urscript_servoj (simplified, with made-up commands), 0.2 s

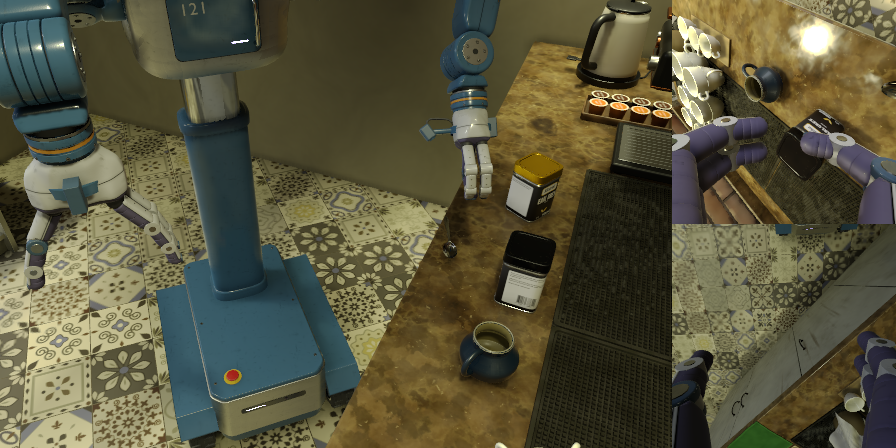R joints 133 0 64 0 -68 -90, 659 -225 1114, 0 0 -100, 0 100 0, 126, tips 0 -75 146, 12 74 147, -12 74 147. L joints 148 51 122 38 15 -106, 560 330 989, 60 -15 -79, -71 36 -61, 26, tips 0 22 129, 12 -21 131, -12 -21 131. Torso joints 790. Camera 1187 -137 1547, -73 26 -63, 34 94 0
right: servoj([2.3160, -0.0008, 1.1170, -0.0003, -1.1819, -1.5692])
right: rq_move(0)
right: set_thumb([0.000, -0.075, 0.146])
right: set_index([0.012, 0.074, 0.147])
right: set_middle([-0.012, 0.074, 0.147])
left: servoj([2.5841, 0.8940, 2.1256, 0.6555, 0.2704, -1.8460])
left: rq_move(202)
left: set_thumb([0.000, 0.022, 0.129])
left: set_index([0.012, -0.021, 0.131])
left: set_middle([-0.012, -0.021, 0.131])
set_torso([0.790])

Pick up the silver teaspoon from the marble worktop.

right: servoj([2.3145, -0.0007, 1.1143, -0.0001, -1.1834, -1.5694])
left: servoj([2.5436, 0.8597, 2.1196, 0.4602, 0.1179, -1.9415])
left: set_thumb([0.000, 0.023, 0.130])
left: set_index([0.012, -0.021, 0.130])
left: set_middle([-0.012, -0.021, 0.130])
